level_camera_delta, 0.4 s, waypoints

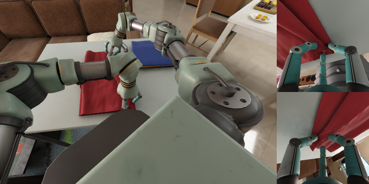R -196 488 638, -53 85 -5, -78 -51 -36, 35, tips 0 -26 147, 22 13 147, -22 13 147. L -48 493 271, -6 100 -1, 98 6 18, 36, tips 0 26 147, 22 -13 147, -22 -13 147. Base. Head -41 56. Camera 523, 0 83 55, 100 0 0

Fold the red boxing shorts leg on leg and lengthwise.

R544501499504500457501t500500500i501500500m500500500 L541498510502500479501t500500500i501500500m500500500 B500500500
